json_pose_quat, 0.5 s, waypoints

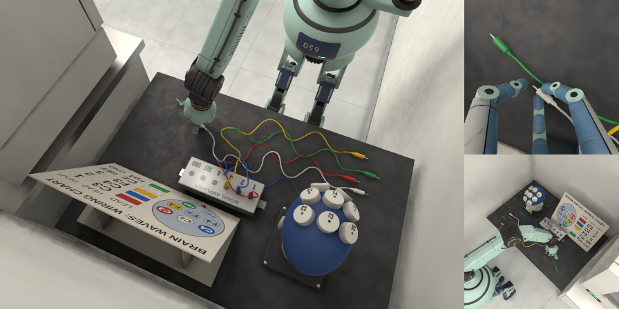R 493 -258 29, -6 -21 -97, 26 94 -22, 21, tips 0 -34 147, 11 2 145, -11 0 145. Base. Camera 897 37 839, -39 -17 -91, -39 92 -1
{"arm": {"position": [0.493, -0.258, 0.029], "rotation": [0.015, -0.136, -0.984, 0.111], "gripper": 0.021, "thumb": [0.000, -0.034, 0.147], "index": [0.011, 0.002, 0.145], "middle": [-0.011, 0.000, 0.145]}, "base": [0.000, 0.000, 0.000]}

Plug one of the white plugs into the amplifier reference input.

{"arm": {"position": [0.485, -0.286, 0.024], "rotation": [0.013, -0.134, -0.984, 0.112], "gripper": 0.007, "index": [-0.006, -0.001, 0.137], "middle": [0.006, -0.001, 0.136]}}
